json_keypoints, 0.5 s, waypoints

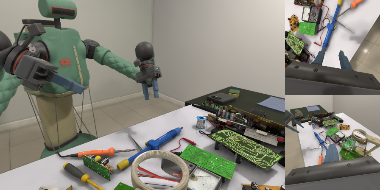R 846 -468 285, 67 56 -49, 72 -66 22, 0. L 860 -118 163, 38 -32 -87, -90 8 -43, 43. Camera 1201 -722 413, -51 79 -33, 84 54 1
{"right": {"points": [766.2, -534.6, 344.3, 839.0, -461.0, 282.8, 853.3, -474.3, 287.1]}, "left": {"points": [813.5, -79.6, 266.8, 831.0, -115.4, 149.3, 888.0, -120.2, 176.3]}}

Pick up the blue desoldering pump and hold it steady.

{"right": {"points": [807.8, -537.2, 334.7, 874.0, -462.0, 267.9, 889.3, -474.2, 272.3]}, "left": {"points": [857.9, -187.5, 214.3, 881.6, -193.4, 92.7, 937.1, -205.4, 120.5]}}
